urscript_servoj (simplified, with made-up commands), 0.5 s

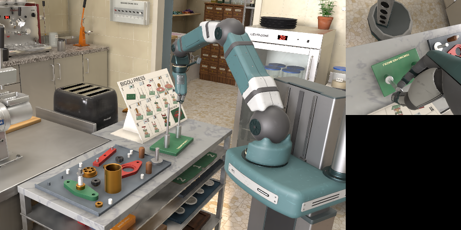R joints 93 40 73 67 -155, -2 -610 208, -29 -53 -80, 38 71 -60, 3, tips 15 33 124, 16 59 125, 7 43 69. Torso joints 708. Base. Camera 809 715 670, -48 -82 -33, -87 49 6
servoj([1.6257, 0.7035, 1.2659, 1.1778, -2.7018])
rq_move(246)
set_thumb([0.015, 0.033, 0.124])
set_index([0.016, 0.059, 0.125])
set_middle([0.007, 0.043, 0.069])
set_torso([0.708])
set_base([0.000, 0.000, 0.0000])

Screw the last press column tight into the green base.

servoj([1.6109, 0.8449, 1.0179, 1.2766, -1.6116])
rq_move(255)
set_thumb([0.016, 0.048, 0.120])
set_index([0.018, 0.046, 0.121])
set_middle([0.007, 0.043, 0.065])
set_base([0.000, 0.000, 0.0003])
